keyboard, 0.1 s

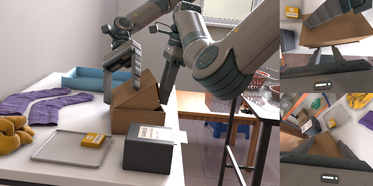R -32 268 1008, 8 66 -74, -70 57 44, 105. L 95 278 1032, -17 98 -1, -10 -1 99, 45. Camera 374, 2 25 97, 100 -9 0

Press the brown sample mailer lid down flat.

R> d1 f1 i1 q1 j1 x1 L> f1 j1
